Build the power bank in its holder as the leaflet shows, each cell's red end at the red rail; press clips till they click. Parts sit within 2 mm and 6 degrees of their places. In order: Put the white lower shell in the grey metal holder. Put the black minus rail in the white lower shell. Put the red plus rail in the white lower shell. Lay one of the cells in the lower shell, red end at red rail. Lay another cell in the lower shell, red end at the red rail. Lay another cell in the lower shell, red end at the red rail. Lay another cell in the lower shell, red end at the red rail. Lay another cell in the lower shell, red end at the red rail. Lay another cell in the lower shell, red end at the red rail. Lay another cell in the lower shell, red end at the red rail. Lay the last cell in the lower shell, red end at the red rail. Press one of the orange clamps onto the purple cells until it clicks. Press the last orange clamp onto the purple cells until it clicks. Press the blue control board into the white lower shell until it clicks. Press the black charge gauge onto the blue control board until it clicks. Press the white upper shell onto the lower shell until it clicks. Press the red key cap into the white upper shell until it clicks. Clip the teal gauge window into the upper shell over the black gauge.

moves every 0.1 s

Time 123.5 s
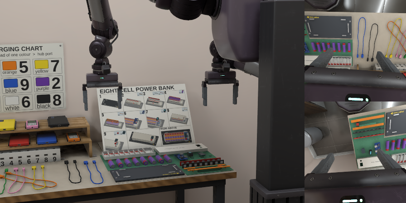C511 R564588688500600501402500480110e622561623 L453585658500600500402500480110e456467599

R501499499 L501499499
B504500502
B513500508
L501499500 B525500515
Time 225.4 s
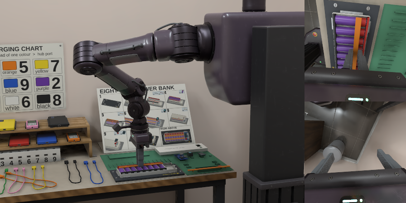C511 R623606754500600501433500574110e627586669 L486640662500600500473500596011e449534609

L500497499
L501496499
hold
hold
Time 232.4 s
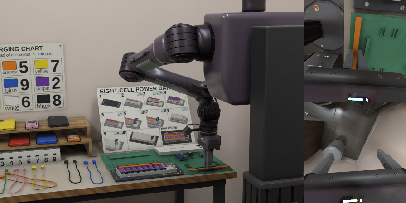C511 R623606754500600501433499574110e626586669 L550644664500600500473500596011e482547656

hold
L499493499
L496486499
L485482497
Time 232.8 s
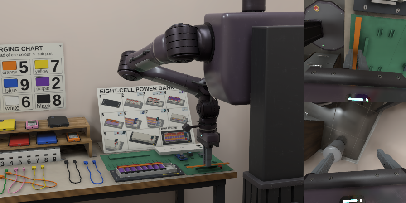C511 R623606754500600501433499574110e626586669 L548640664500600500473500596011e481545656

L472481496
L460487495
L453495494e462484469
L450499493
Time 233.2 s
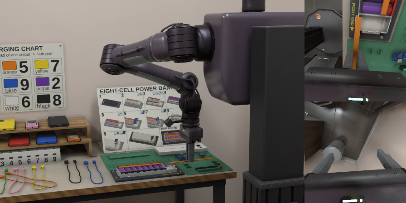C511 R623606754500600501433499574110e626586669 L530636661500600500473500596011e466538645

L451499494
L451500493
L451500493
L451500494
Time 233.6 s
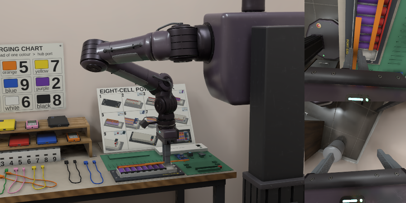C511 R623606754500600501433499574110e626586669 L508636658501600500473500596011e453533625

L452500494e485489459
L456500494e489490464
L463501495e494493473
L475504497
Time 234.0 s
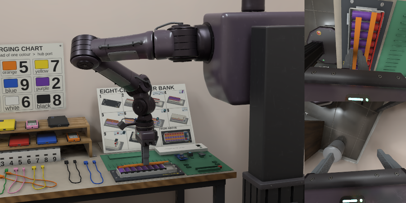C511 R623606754500600501433499574110e626586669 L490636655501600500473500596011e448529607

L487505499
L496503499
L500500499
hold
hold
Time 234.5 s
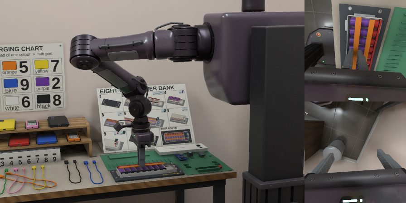C511 R623606754500600501433499574110e626586669 L487638655500600500473500596011e448529605

hold
hold
L502499500
hold
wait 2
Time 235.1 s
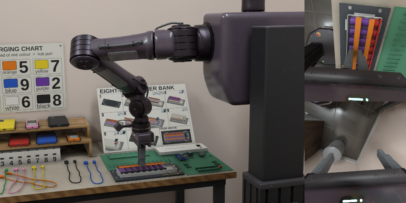C511 R623606754500600501433500574110e627586669 L488638655500600500473500596011e448529606

L502501499
L502502499
L501503500
L501505500
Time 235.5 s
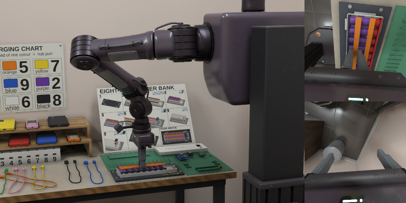C511 R623606754500600501433499574110e627586669 L488639655500600500473500596011e448529606

L500506499
L500506499
L500507499
L500509499
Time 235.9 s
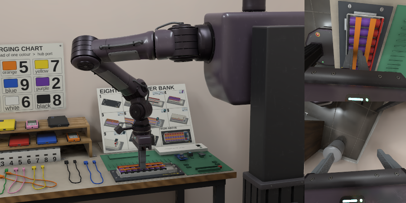C511 R623606753500600501433499574110e626586669 L488640655500600500473500596011e448530607

hold
L500509499
hold
hold
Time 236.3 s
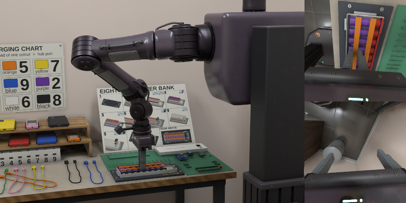C511 R623606754500600501433499574110e626586669 L488640655500600500473500596011e448530607

hold
L500503499
L500498499
L500497499
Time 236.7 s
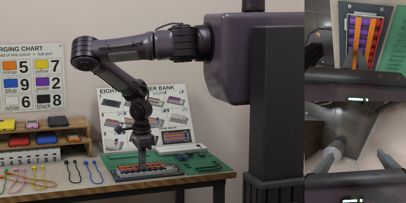C511 R623606754500600501433500574110e627586669 L488640655500600500473500596011e448530607

L501496499
hold
hold
hold
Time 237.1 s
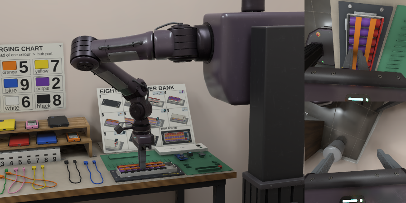C511 R623606754500600501433499574110e627586669 L488640655500600500473500596011e448530607

hold
hold
L501500500
L501501499500500500510
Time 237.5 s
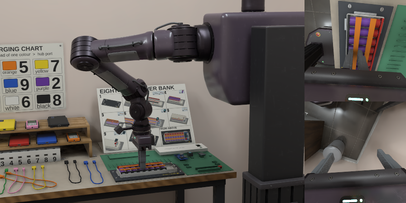C511 R623606754500600501433500574110e626586669 L488640655500600500473500596011e448530607

L501500499500500500506
hold
hold
hold
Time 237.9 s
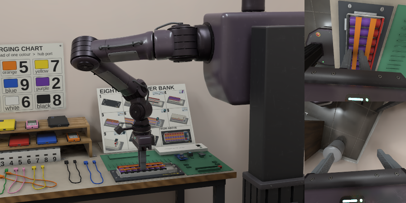C511 R623606754500600501433499574110e626586669 L488640655500600500473500596017e448530607

hold
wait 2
L502494501
L505490505500499500504
L513491516
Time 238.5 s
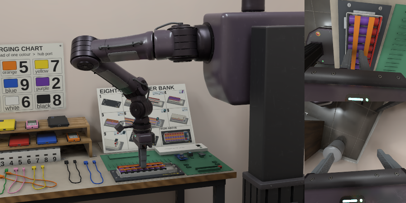C511 R623606754500600501433499574110e627586669 L489638656501600500473500596017e448530608

L522494526500499500500
L528497534500498500500e514503546
L531499537500497501500e519504550
L532499538e523506548
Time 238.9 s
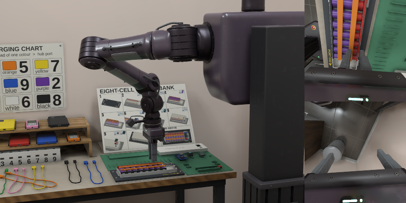C511 R623606754500600501433500574110e627586669 L499637671500600500470500595021e453531626

L531499538500498500500e525507543
L531499537500497500500e527506540
L531499537e530505538
L531499538501498500500e532505535
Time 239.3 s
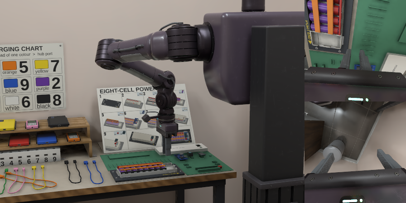C511 R623606754500600501433499574110e627586669 L513637689500600500467500594021e465534644

L530500537501498500500e534506532
L527501534500498500500e533506527
L523502528500498500500e530504522
L514505517
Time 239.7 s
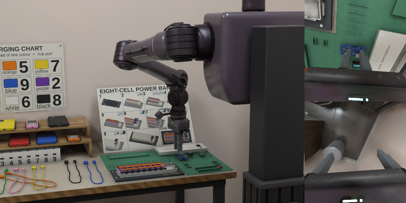C511 R623606754500600501433499574110e627586669 L525638705500600499464501593021e479536657

L506507508
L502505502
hold
hold
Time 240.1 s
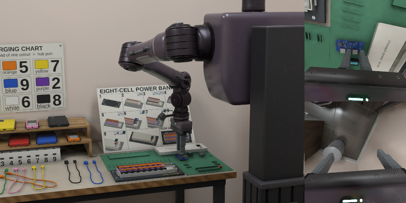C511 R623606754500600501433499574110e626586669 L526640707500600500463500593021e482537659

hold
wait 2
L499499498
L498499498
hold
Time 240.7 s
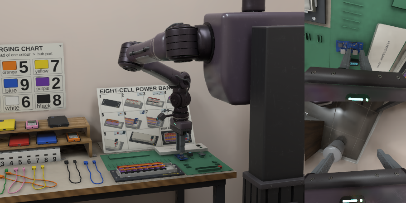C511 R623606754500600501433499574110e626586669 L526640707500600500463500593021e481537659

hold
hold
L500503499
L499506499
L499507499
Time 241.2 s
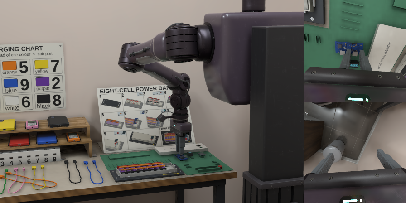C511 R623606754500600501433499574110e626586669 L526642707500600500463500593021e481538659

L500505499
L500504499
L500502499
hold
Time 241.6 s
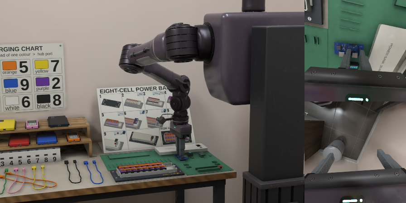C511 R623606754500600501433499574110e626586669 L526644707500600500463500593021e482539659

L500500499500500500479
hold
hold
hold
hold
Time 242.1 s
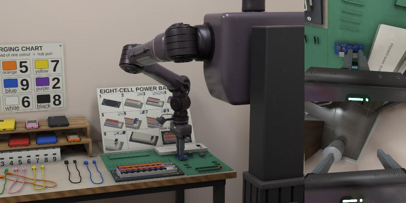C511 R623606754500600501433499574110e626586669 L526644707500600500463500593013e482539659

hold
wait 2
L499492498
L498486495
L494482485501501500500
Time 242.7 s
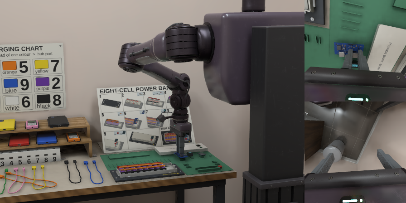C511 R623606754500600501433499574110e626586669 L525641707500600500463500593012e481538658

L490483473500502500500
L486489462500503500500
L484495456500503500500
L483499454499503500500
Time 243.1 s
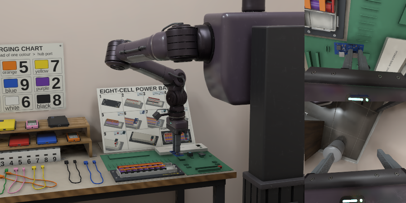C511 R623606754500600501433499574110e626586669 L520636691500600501467499594012e469535649

L483501454499504500500e477496475
L485503459500504500500
L488504466500503500500
L493507478
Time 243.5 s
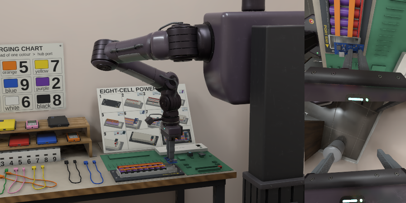C511 R623606754500600501433499574110e626586669 L514637673500600500472500596012e459534637

L497509489
L499506496
hold
hold
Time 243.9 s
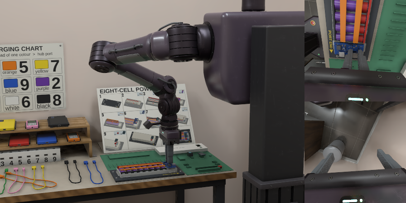C511 R623606754500600501433499574110e627585669 L513640671500600500473500596012e459535635

hold
L501501500
L501503500
L500504500
L500504499
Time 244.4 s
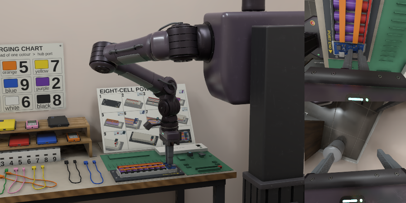C511 R623606754500600501433499574110e627586669 L513641671500600500472500596012e459536636

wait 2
L501501498
hold
L501501497
hold
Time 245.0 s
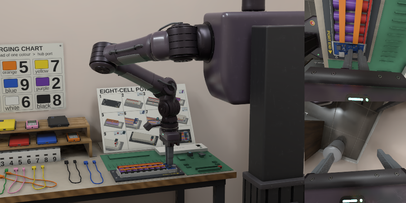C511 R623606754500600501433499574110e627585669 L513641671500600500473500596012e459536636

L501502498
hold
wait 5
L501499500
hold
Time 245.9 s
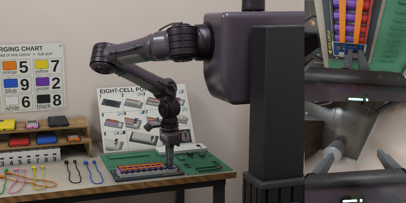C511 R623606754500600501433499574110e626586669 L514642671500600500473500596012e459536636

hold
L500501499
L500503499
L500505499
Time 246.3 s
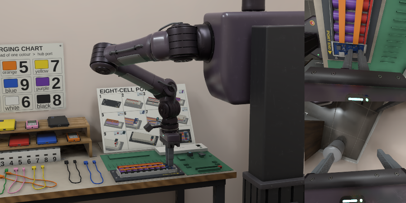C511 R623606754500600501433499574110e626586669 L514643671500600500473500596012e459537636

L500505499
L500507499
L500508499
L501508499
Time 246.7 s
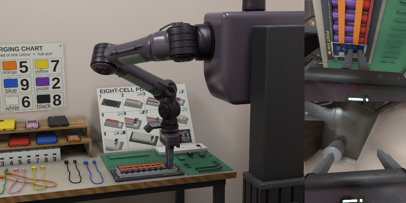C511 R623606753500600501433499574110e626585669 L514643671500600500473500596012e460537636

hold
hold
L500503499
L500498499
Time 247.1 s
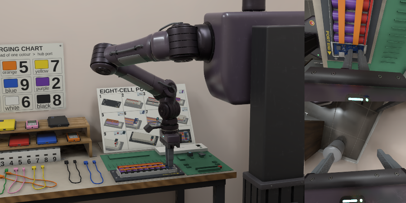C511 R623606754500600501433499574110e627585669 L514643671500600500473500596012e459537636

L500496499
L501496499
hold
hold
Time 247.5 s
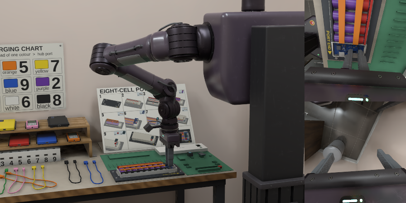C511 R623606754500600501433499574110e627586669 L514643671500600500473500596012e459537636

hold
hold
hold
hold
L501500499
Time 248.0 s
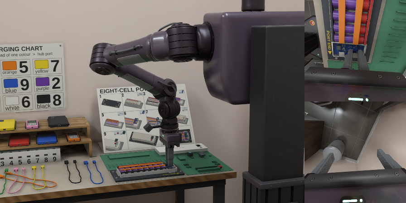C511 R623606754500600501433499574110e626586669 L514643671500600500473500596012e459537636

L501502499500500500510
L501501499500500500505
hold
hold
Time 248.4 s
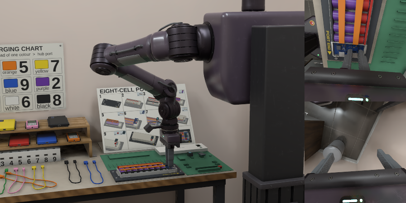C511 R623606754500600501433499574110e627586669 L514643671500600500473500596022e459537636

hold
hold
hold
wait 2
L500494499
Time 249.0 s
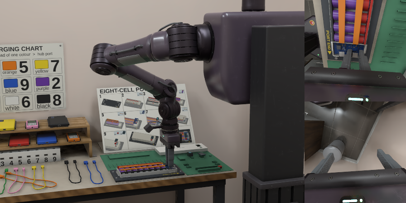C511 R623606754500600501433499574110e627586669 L514643671500600500473500596017e459537636

L501487501500500500523e500492503
L506485510499501500500
L513487520498501500500
L519492530497501499500
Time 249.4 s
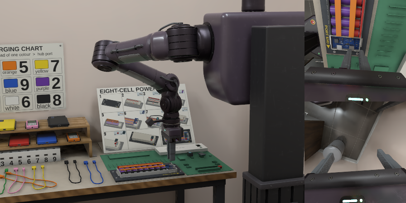C511 R623606754500600501433499574110e626586669 L516638676500600499473501596018e462534640

L522496536496501499500
L524498539496501499500
L524499539497501499500
L524499539497501499500
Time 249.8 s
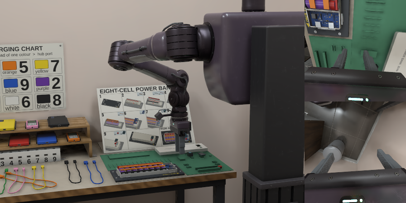C511 R623606754500600501433499574110e627586669 L526637693502600492475508596040e475536654

L523500537497501499500
L521501533497501499500
L517502528
L510505518499500500500
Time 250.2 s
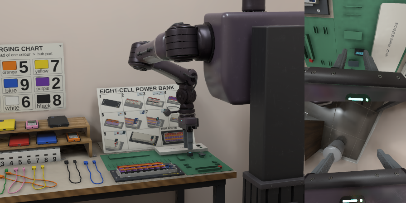C511 R623606754500600501433499574110e627586669 L535637709503599488476513596040e492537664

L504507507
L501504501
hold
hold
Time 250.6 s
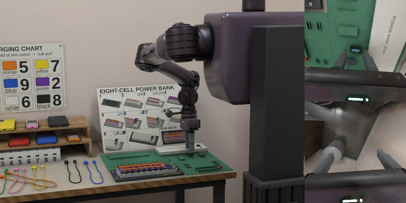C511 R623606754500600501433499574110e627586669 L536640711503599487476514596040e496539666

hold
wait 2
L499500499
L498500499
hold
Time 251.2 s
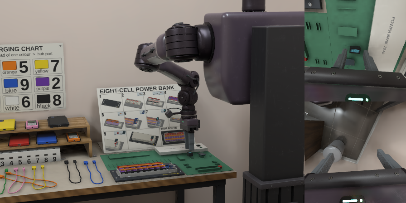C511 R623606754500600501433499574110e627586669 L536640712503599487476513596040e495539666

L499499498
hold
hold
L500502498499500502500
L500506498498500504500
